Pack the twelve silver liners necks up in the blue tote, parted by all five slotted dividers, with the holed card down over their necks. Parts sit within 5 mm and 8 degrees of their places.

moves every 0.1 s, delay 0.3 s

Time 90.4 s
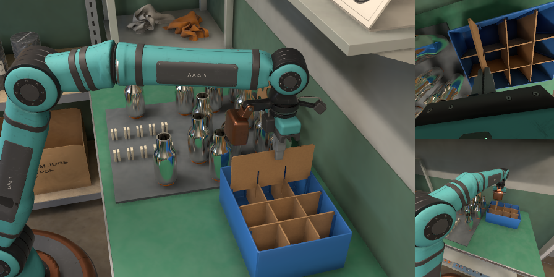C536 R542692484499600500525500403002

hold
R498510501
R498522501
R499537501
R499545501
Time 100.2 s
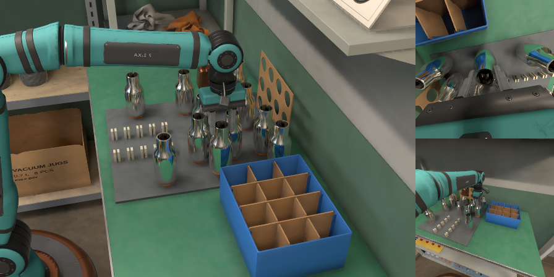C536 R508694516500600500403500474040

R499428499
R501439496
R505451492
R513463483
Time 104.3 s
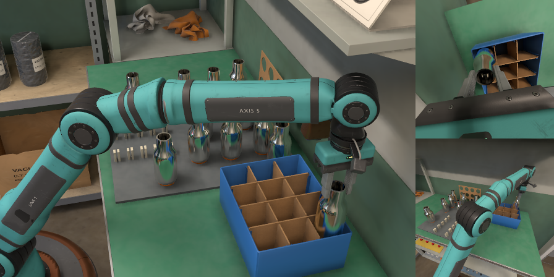C536 R568688444500600500403500475040

R498510501500500500514
hold
hold
hold
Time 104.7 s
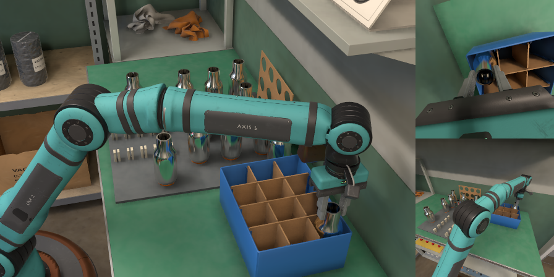C536 R568702444500600500403500474040

hold
hold
R499485500
R499472501
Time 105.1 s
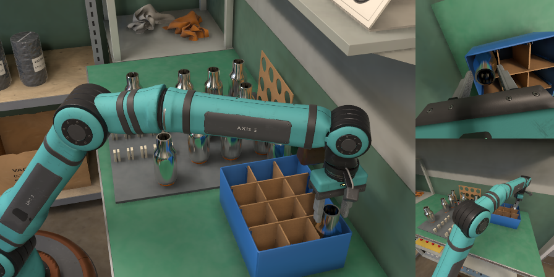C536 R568703444500600500403500474054

R498459505
R496454511
R493454525
R490456540
R487462558
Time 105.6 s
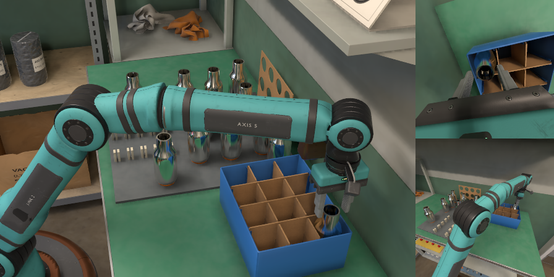C536 R568698444500600500403500474054

R483470572
R481481583
R480491588
R479499591
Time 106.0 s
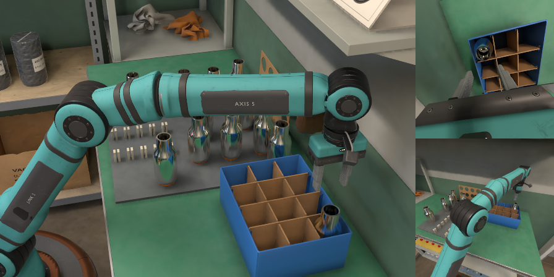C536 R566685453500600500403500474054

R479506591
R479510591
R479512591
R480512589
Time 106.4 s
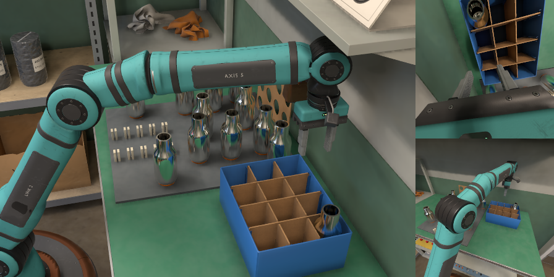C536 R561681478500600499403500475054

R481512585
R484511572
R487508556
R491504535
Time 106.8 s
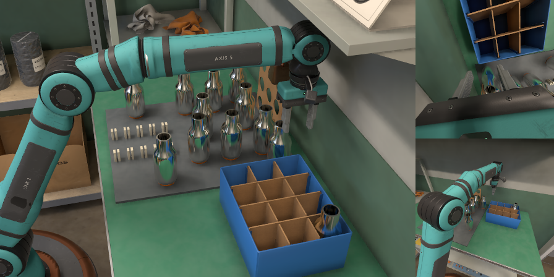C536 R555684505500600499403500475054

hold
R497500507
hold
hold
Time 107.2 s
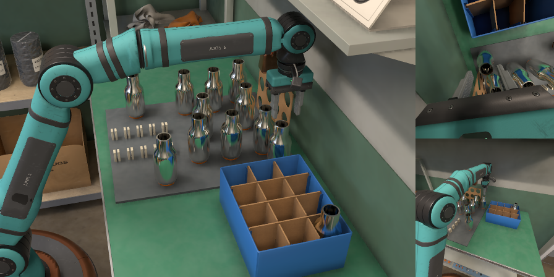C536 R551687525500600499403500475054

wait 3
R499499499
hold
hold
R499509499
R499520498
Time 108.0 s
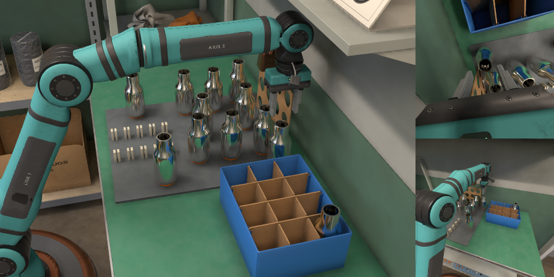C536 R551688526500600500403500474054

R499531498
R500535499
R499532500
R499525500
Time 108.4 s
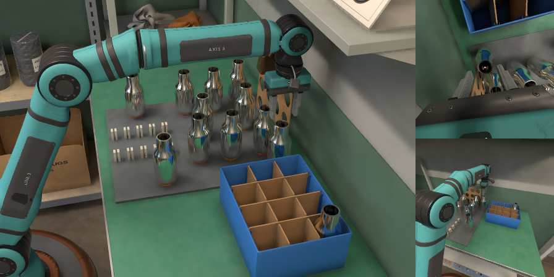C536 R551691526500600500403500474054

R499516500
hold
hold
hold
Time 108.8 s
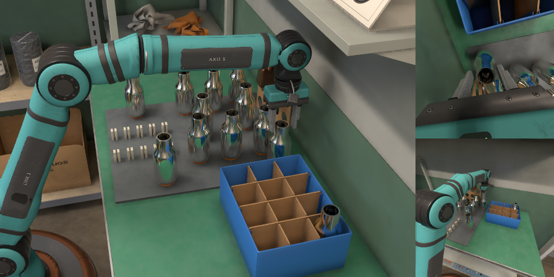C536 R551701526500600500403500475054

R499499500500500500476
hold
hold
hold
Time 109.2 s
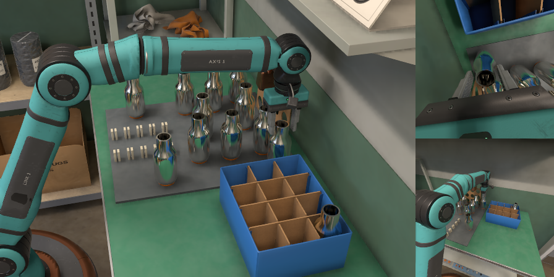C536 R551702526500600500403500474054

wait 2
R499484500
R499468500
R499446500
R498430500
R499421500
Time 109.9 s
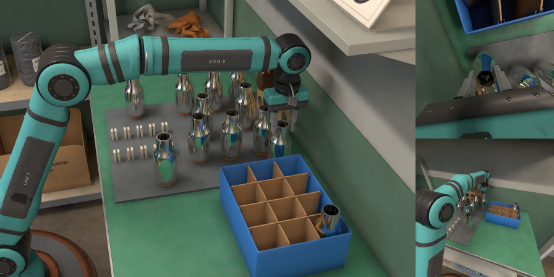C536 R551702526500600500403500474040

R499418500
R499422500
R498428498
R498441493
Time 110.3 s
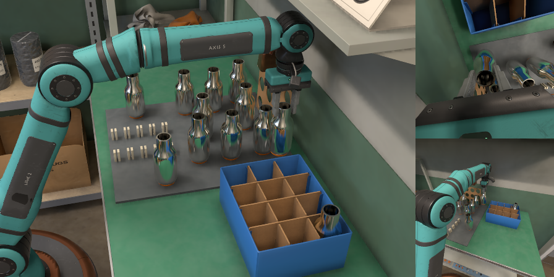C536 R551684526500600500403500474040

R498452485
R497464470
R497474455
R496484435
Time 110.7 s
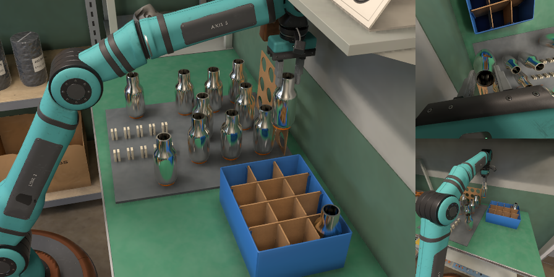C536 R551663525500600500403500474040

R495493420
R495503411
R495510407
R495517407
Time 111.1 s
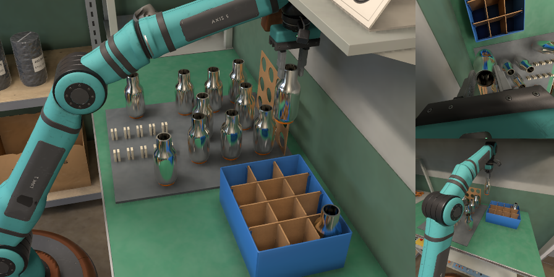C536 R550653514500600500403500474040

R496523407
R497528408
R498530409
R500529411
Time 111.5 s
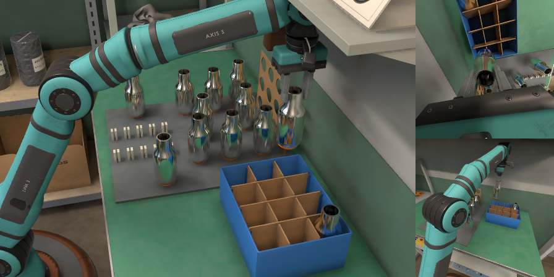C536 R549655488500600500403500474040

R503528415
R504524428
R505519444
R503511465
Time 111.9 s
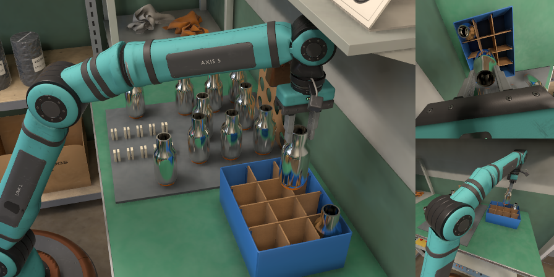C536 R549664460500600500403500474040

hold
R500500494500500499500
hold
hold
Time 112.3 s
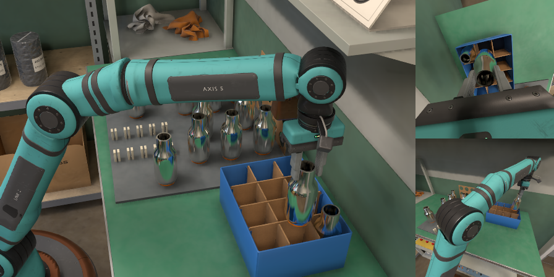C536 R550671441500600500403500475040

hold
hold
hold
hold
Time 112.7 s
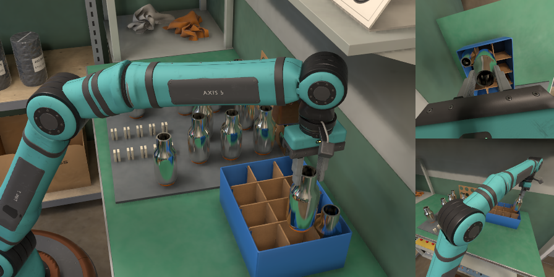C536 R550672439500600500403500475040

R498498502
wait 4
R499509499
R500523497
R500545497
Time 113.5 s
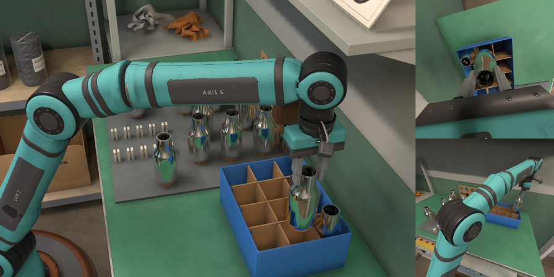C536 R550672439500600500403500475040

R499561498
R498568500
R498565501
R498552501
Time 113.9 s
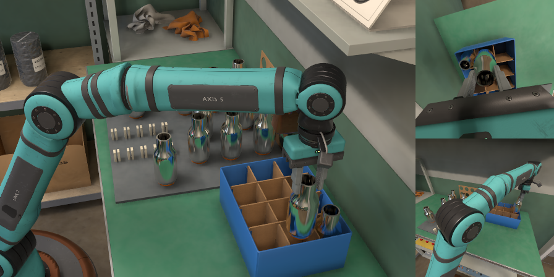C536 R551680438500600500403500475040

R499537501
R498521501
R499510501500500500514
hold
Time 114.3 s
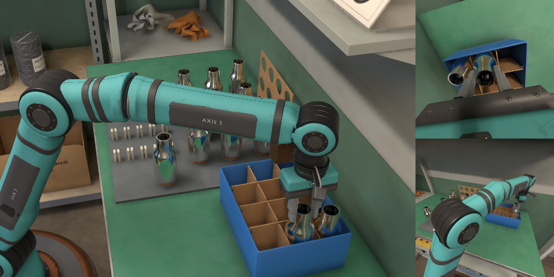C536 R551699438500600500403500475040

hold
R499499500
hold
hold
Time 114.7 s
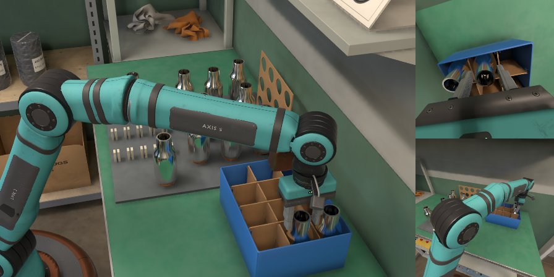C536 R551703438500600500403500475054

hold
R499485501
R499472502
R497460505
R495455510
R491456521
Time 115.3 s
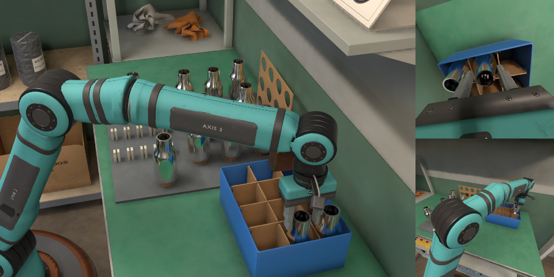C536 R551702438500600500403500475054

R488457534
R482462552
R477467567
R473476577
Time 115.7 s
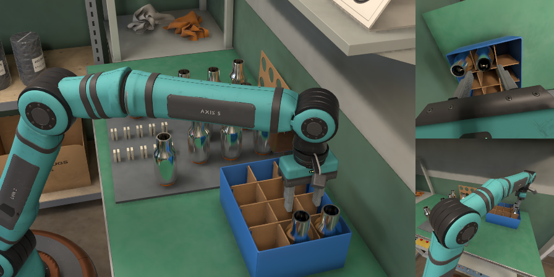C536 R549690441500600500403500475054

R471483583
R470492586
R470498587
R469504587
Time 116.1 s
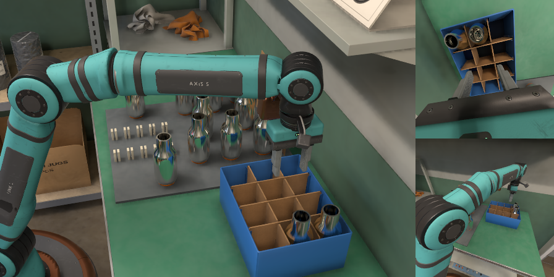C536 R543680460500600500403500475054

R469508587
R469511587
R470512587
R470512587
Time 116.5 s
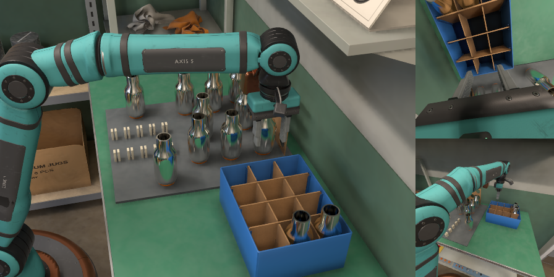C536 R535680486500600499403500475054

R470511586
R470510584
R472510580
R476509568
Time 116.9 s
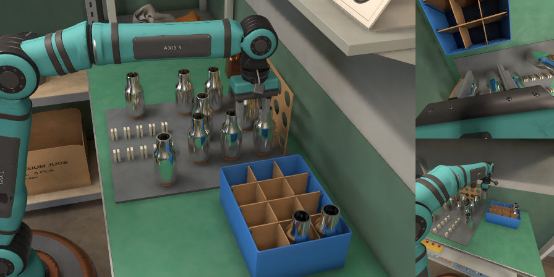C536 R526684512500600499403500475054

R481506552
R488504532
R493501517
hold
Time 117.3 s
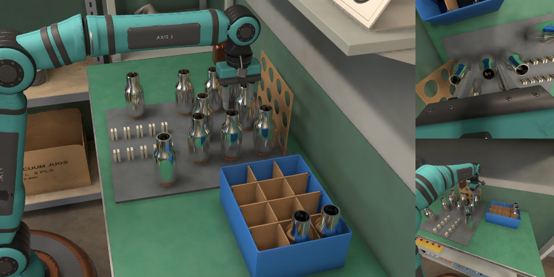C536 R519687535500600499403500475054

hold
hold
hold
hold
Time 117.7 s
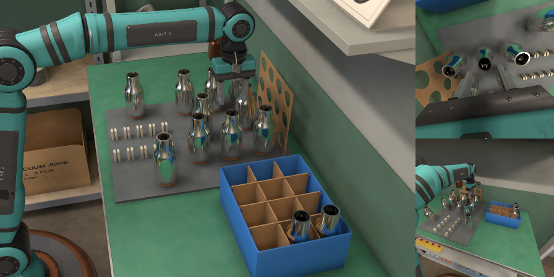C536 R516688541500600500403500475054

hold
R500499498
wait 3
R499499499
hold
hold
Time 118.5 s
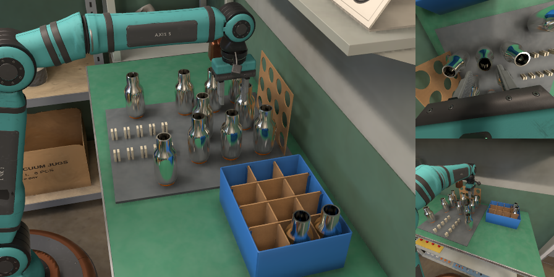C536 R517688541500600500403500475054

R500509498
R500520497
R500530496
R500535497
R500531498
R499526499
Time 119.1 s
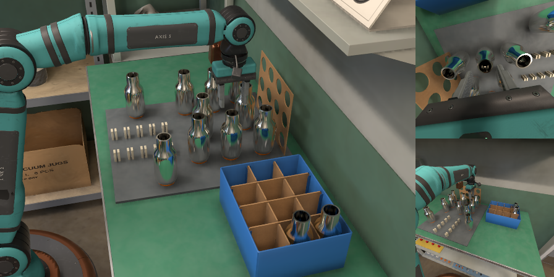C536 R517691540500600500403500475054

R499516500
hold
R499502500
hold
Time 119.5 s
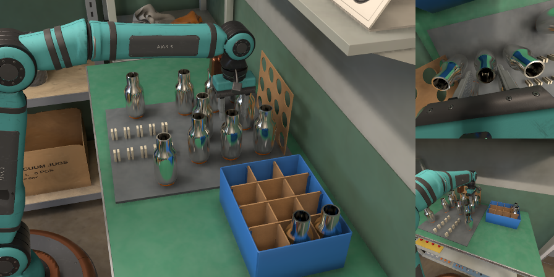C536 R517701540500600500403500475054

R499499499500500500476
hold
hold
hold
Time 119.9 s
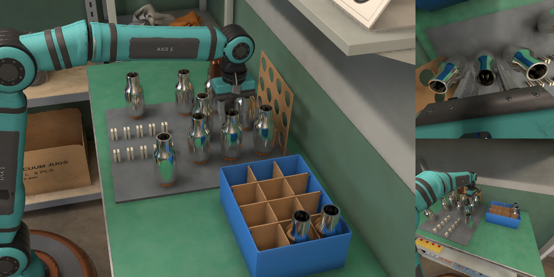C536 R517702540500600500403500475054

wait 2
R499485500
R499470500
R499449500
R499434500
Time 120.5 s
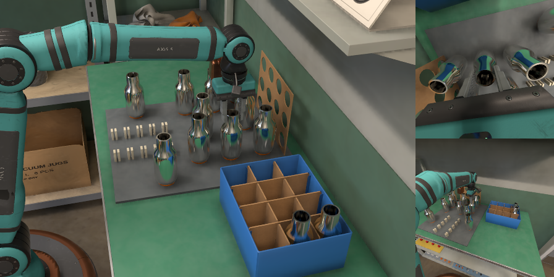C536 R517702540500600500403500475039

R499425500
R499422499
R499424499
R499429499
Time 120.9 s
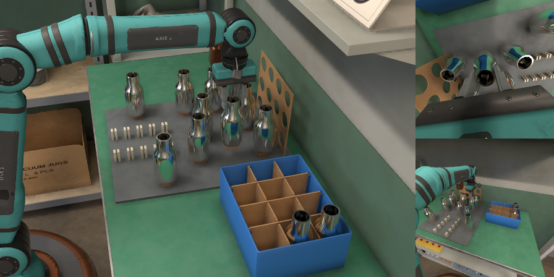C536 R517688540500600500403500474039

R500439495
R500450490
R501462478
R503471466
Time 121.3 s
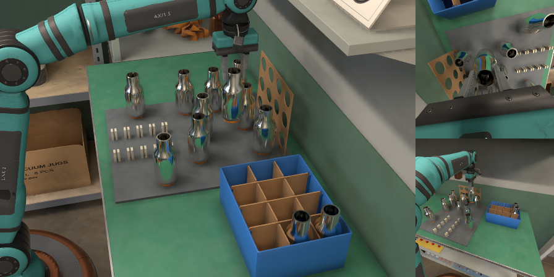C536 R517666540500600500403500475039

R505480448
R507487432
R508495420
R508502413
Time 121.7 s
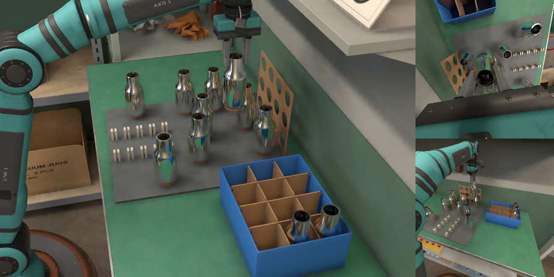C536 R518655534500600500403500474039

R509508410
R510511409
R510514409
R510517409
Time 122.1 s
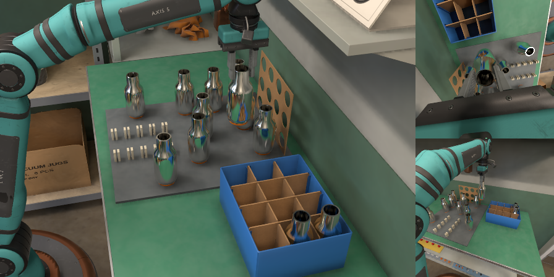C536 R520653511500600501403500474039

R510519409
R510520410
R512521411
R514523412
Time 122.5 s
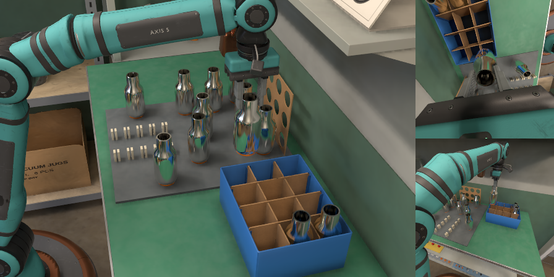C536 R523658484500600501403500474039

R516524415
R518524419
R516521433
R513516448
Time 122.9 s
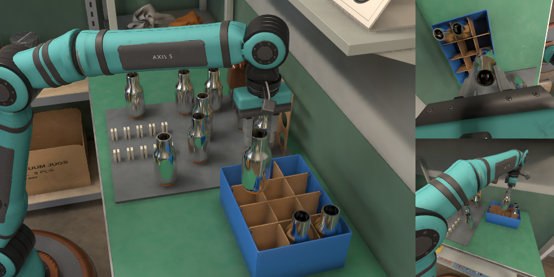C536 R527664457500600501403500474039

R508510468
hold
hold
hold
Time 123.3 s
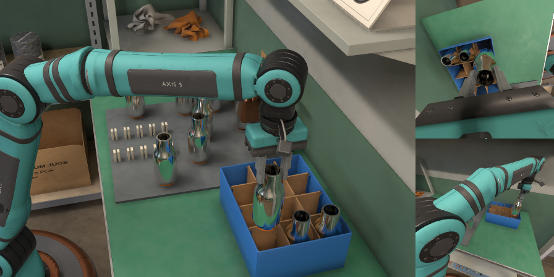C536 R532671437500600501403500475039

hold
hold
hold
R499498502
hold
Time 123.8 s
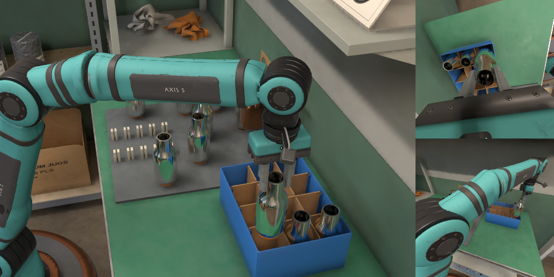C536 R533672434500600500403500475039

R498498503
R498498502
hold
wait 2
R499510499
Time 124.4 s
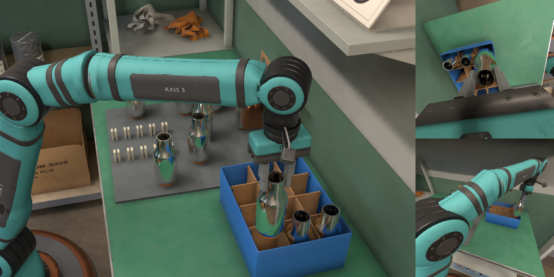C536 R533672435500600500403500475039

R499524498
R499546498
R499562499
R499568500
R499565501
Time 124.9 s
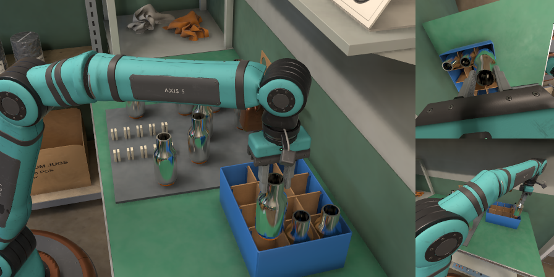C536 R533674434500600500403500475039

R498552501
R498537501
R498521501
R499510501500500500515
